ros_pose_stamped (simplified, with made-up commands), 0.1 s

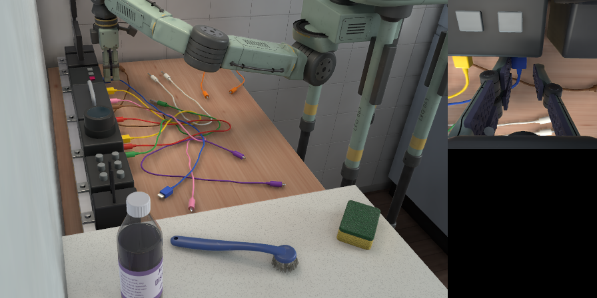R 768 -225 67, -1 1 -100, 1 -100 -1, 27. Base. Camera 931 1130 714, -31 -77 -56, -94 33 7
pose: {position: {x: 0.7681, y: -0.2247, z: 0.0665}, orientation: {x: -1.000, y: -0.003, z: 0.005, w: 0.003}}
gripper: {position: 0.0268}
base: {forward: 0.0000, left: 0.0000, turn_left: 0.000}

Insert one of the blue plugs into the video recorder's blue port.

pose: {position: {x: 0.7511, y: -0.2597, z: 0.0755}, orientation: {x: -1.000, y: 0.027, z: 0.005, w: -0.002}}
gripper: {position: 0.0468}
base: {forward: 0.0002, left: 0.0000, turn_left: 0.000}
